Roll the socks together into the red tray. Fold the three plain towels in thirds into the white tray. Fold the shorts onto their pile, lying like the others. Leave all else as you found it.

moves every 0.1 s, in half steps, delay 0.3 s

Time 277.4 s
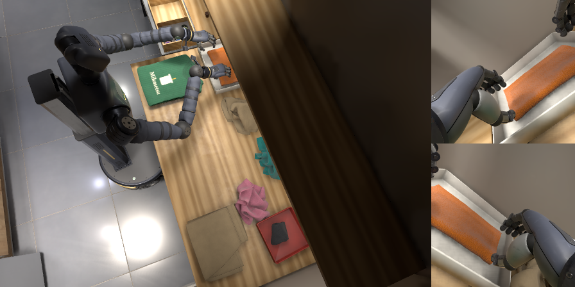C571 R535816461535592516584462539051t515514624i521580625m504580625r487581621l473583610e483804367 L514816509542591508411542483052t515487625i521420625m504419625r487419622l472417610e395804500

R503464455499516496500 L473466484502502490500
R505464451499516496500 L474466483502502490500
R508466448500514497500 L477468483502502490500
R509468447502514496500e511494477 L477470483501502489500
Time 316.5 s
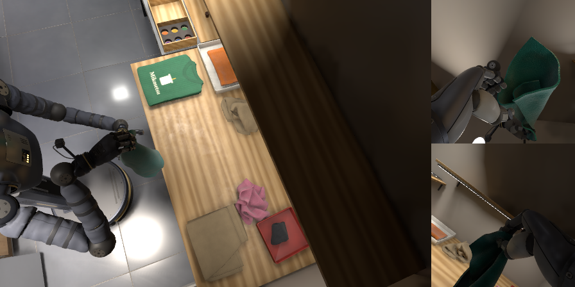C571 R444711322556571543557429542000t518546621i523557626m505556626r487550622l473552609e420750235 L428780332547418467509467594044t515483625i521423625m504423625r487423622l472420610e328796383

hold
L503496497i500501500m500501500r500501500l500501500
L507492496i500501500m500499500r500502500l500502500
L513486494t501492499i500504500m500502500r500502500
L519482491t500497500m500503500r500503500
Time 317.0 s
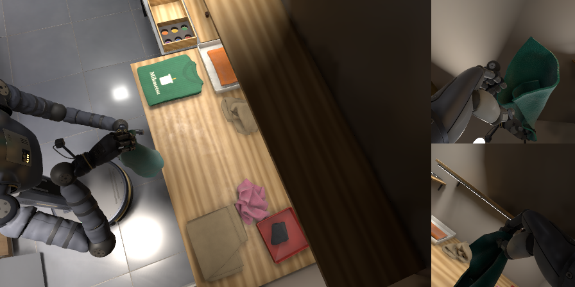C571 R444711322556571543557429542000t518546621i523557626m505556626r487550622l473552609e420750235 L428780332547418467509467594044t515483625i521423625m504423625r487423622l472421610e328796383

L522480489t500492499i500504500l500502500
L525478489t501482496i500510498m500506499r500503500l500503500
L525480489t500498500i500502500m500501500
L521482490t500506501i500499500m500501500l500502500
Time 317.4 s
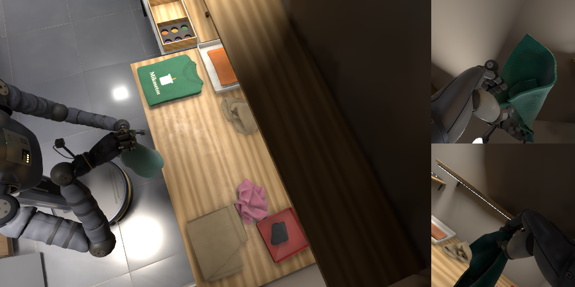C571 R444711322556571543557429542000t518546621i523557626m505556626r487550622l473552609e420750235 L431777331547418467509467594037t515478624i521427625m504426625r488425622l472422610e331795383

L515486492t499510502i500496501m500500501
L512490495
L506494498
hold
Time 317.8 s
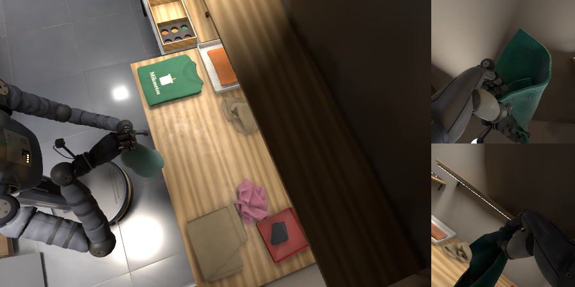C571 R444711322556571543557429542000t518546621i523557626m505556626r487550622l473552609e420750235 L436773329547418467509467594031t515475624i521430625m504428625r488428622l472425610e335794382

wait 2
Lt500496500i500502500m500501500r500503500l501503500
Lt501486497i500507499m500504499
Lt500495499i500502499m500502499
Lt500503500i500500501m500501500
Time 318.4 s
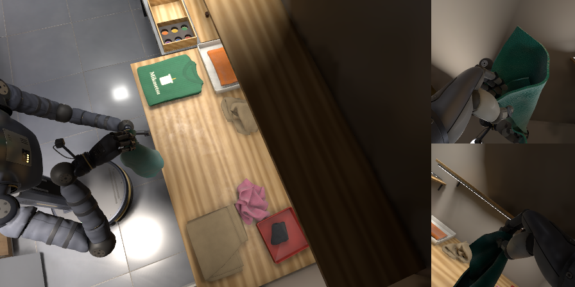C571 R444711322556571543557429542000t518546621i523557626m505556626r487550622l473552609e420750235 L437772328547418467509467594033t515477624i521429625m504429626r488428622l472426610e337794381

Lt500503501i500500501r500503500l500503500
Lt501487497i500508498m500504499
Lt500498500i500504499m500501500
Lt501486496i499510498m500505499
